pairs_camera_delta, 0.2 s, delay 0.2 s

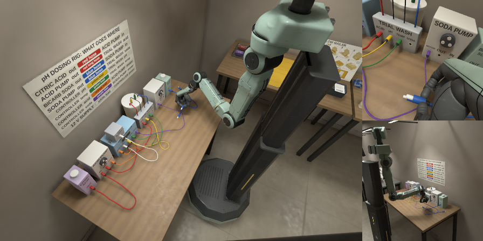R 15 -97 1385, 4 87 50, -84 -24 48, 1, tips 22 40 128, 24 68 131, 8 54 76, -13 52 68. Base. Camera 1976, 3 -62 -78

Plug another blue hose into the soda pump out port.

position x=-23 y=-9 z=-9 rotation rx=-4.0 ry=+21.4 rz=+21.8 grip=-1 thumb thumb_x=+1 thumb_y=+9 thumb_z=-4 index index_x=+1 index_y=-8 index_z=-4 middle middle_x=+0 middle_y=+0 middle_z=+0 ring ring_x=+0 ring_y=+0 ring_z=+0 | base forward=+0 left=+0 turn_left=+0.0
